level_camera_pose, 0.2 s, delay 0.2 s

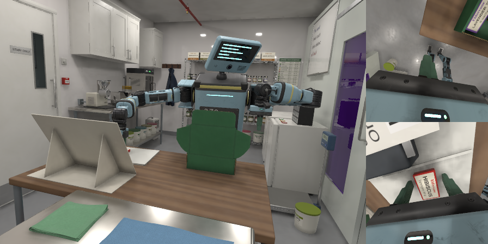R -349 396 1255, 0 100 -1, 24 1 97, 73. L 427 223 1198, 1 100 1, -98 1 22, 0. Base. Camera 1280, 1 17 99, 100 -4 0
R413599564500600499524501597073 L607556550501600501402501522000 B500500500

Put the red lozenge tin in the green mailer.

R413599564500600499524501597062 L607556549501600501402500522000
